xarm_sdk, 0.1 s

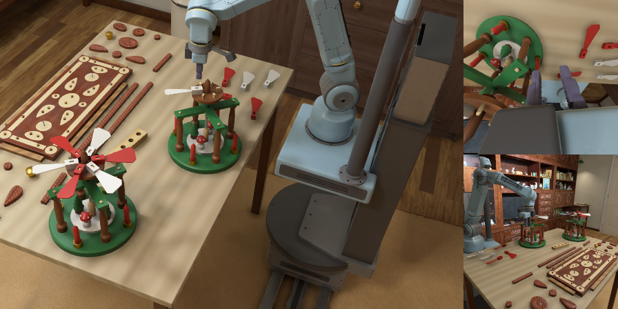R 453 237 190, 0 0 -100, 30 -95 0, 28. Base. Camera -42 1494 1163, 20 -69 -69, -93 -35 8
arm.set_servo_cartesian([452.9, 236.6, 189.5, -179.9, -0.3, 17.3])
arm.set_gripper_position(331)
base.move(0.0, 0.0, 0.0)

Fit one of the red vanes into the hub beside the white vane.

arm.set_servo_cartesian([443.0, 192.8, 146.7, -179.9, -0.2, 10.5])
base.move(0.0, 0.1, 0.0)
